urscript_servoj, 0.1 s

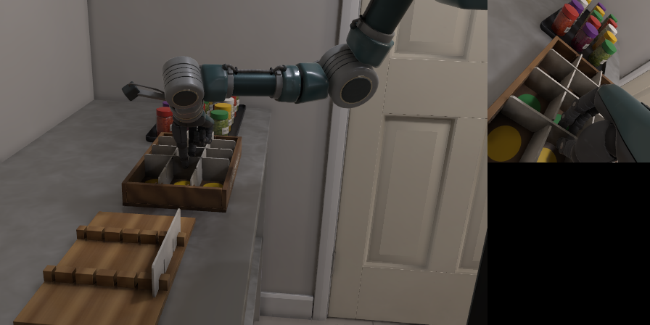R joints 19 18 -26 83 -14 -105 105, 501 -260 52, 1 -4 -100, 3 -100 4, 4, tips 15 37 124, 24 57 125, 6 56 125, -10 43 56, -22 42 51. Torso joints 871. Base. Camera 283 761 446, 9 -93 -36, -99 -10 3
servoj([0.3230, 0.3136, -0.4618, 1.4499, -0.2461, -1.8291, 1.8361])
rq_move(244)
set_thumb([0.015, 0.037, 0.124])
set_index([0.024, 0.057, 0.125])
set_middle([0.006, 0.056, 0.125])
set_ring([-0.010, 0.043, 0.056])
set_little([-0.022, 0.042, 0.051])
set_torso([0.871])
set_base([0.000, 0.000, 0.0000])

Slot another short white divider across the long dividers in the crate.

servoj([0.3292, 0.3230, -0.4513, 1.5157, -0.2450, -1.8900, 1.8064])
rq_move(224)
set_thumb([0.015, 0.033, 0.124])
set_index([0.024, 0.060, 0.125])
set_middle([0.006, 0.059, 0.125])
set_ring([-0.010, 0.042, 0.060])
set_little([-0.022, 0.041, 0.054])
set_base([0.000, 0.000, 0.0003])
